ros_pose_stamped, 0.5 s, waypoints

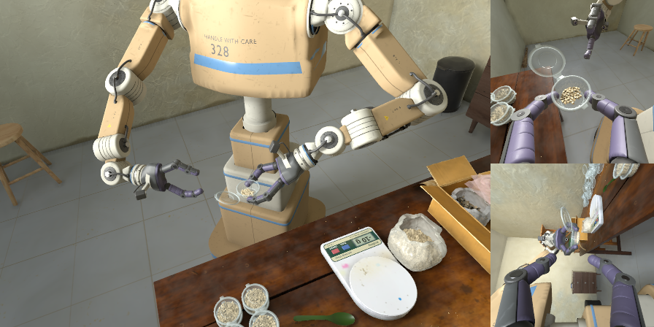R 437 5 903, -20 98 -4, 4 -4 -100, 50, tips 0 -33 146, 0 33 147. L 404 149 887, 44 -74 -51, -86 -51 -1, 40, tips 0 27 146, 0 -29 146. Camera 897 426 1458, -66 -38 -65, -42 90 -10
right_pose: {position: {x: 0.4372, y: 0.0052, z: 0.9026}, orientation: {x: -0.718, y: -0.086, z: 0.060, w: 0.688}}
right_gripper: {position: 0.0498}
right_thumb: {thumb_x: 0.0000, thumb_y: -0.0333, thumb_z: 0.1462}
right_index: {index_x: 0.0000, index_y: 0.0330, index_z: 0.1468}
left_pose: {position: {x: 0.4041, y: 0.1493, z: 0.8868}, orientation: {x: 0.754, y: -0.432, z: 0.431, w: 0.243}}
left_gripper: {position: 0.0396}
left_thumb: {thumb_x: 0.0000, thumb_y: 0.0273, thumb_z: 0.1456}
left_index: {index_x: 0.0000, index_y: -0.0288, index_z: 0.1462}

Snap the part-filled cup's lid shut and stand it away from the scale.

right_pose: {position: {x: 0.4432, y: 0.0070, z: 0.8925}, orientation: {x: -0.722, y: -0.075, z: 0.070, w: 0.684}}
right_gripper: {position: 0.0502}
right_thumb: {thumb_x: 0.0000, thumb_y: -0.0336, thumb_z: 0.1463}
right_index: {index_x: 0.0000, index_y: 0.0334, index_z: 0.1468}
left_pose: {position: {x: 0.3525, y: 0.1182, z: 0.9000}, orientation: {x: 0.682, y: -0.537, z: 0.391, w: 0.306}}
left_gripper: {position: 0.0249}
left_thumb: {thumb_x: 0.0000, thumb_y: 0.0178, thumb_z: 0.1430}
left_index: {index_x: 0.0000, index_y: -0.0154, index_z: 0.1428}
